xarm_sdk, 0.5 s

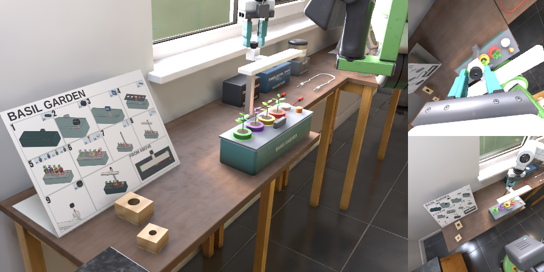R 732 -192 333, 0 0 -100, -70 -71 0, 38. Base. Camera 423 976 604, 33 -83 -44, -93 -38 2
arm.set_servo_cartesian([732.1, -191.9, 333.1, -179.9, 0.0, -44.6])
arm.set_gripper_position(345)
base.move(0.0, 0.0, 0.0)

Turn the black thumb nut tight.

arm.set_servo_cartesian([727.3, -190.2, 363.8, -179.9, 0.0, -44.8])
arm.set_gripper_position(634)
base.move(0.1, -0.2, 0.0)
